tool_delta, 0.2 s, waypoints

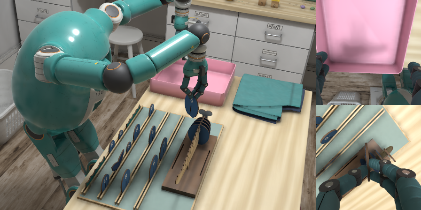R 155 846 1305, 1 100 4, 85 -3 52, 0, tips 0 -8 145, 12 7 147, -12 7 146. L 128 873 1728, 1 100 0, -34 0 -94, 126, tips 0 75 145, 12 -74 147, -12 -74 147. Base. Camera 1062, 2 57 82, 100 -4 0

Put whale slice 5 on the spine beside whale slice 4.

R471494482499501468500t500521488i500483491m500483492 L500500500 B500500500
